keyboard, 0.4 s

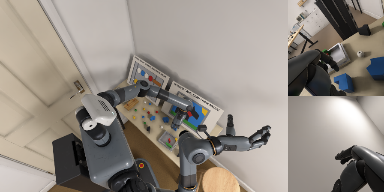R 324 576 264, 64 13 76, 77 -23 -60, 96, tips 17 -13 122, 29 106 123, 6 107 125, -18 107 121. L 140 1192 562, 0 100 -1, 55 1 83, 31, tips 16 -14 123, 26 -79 125, 6 -44 74, -13 -41 66. Base. Camera 1249, -7 81 58, 100 9 0

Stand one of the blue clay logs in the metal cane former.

L> f10
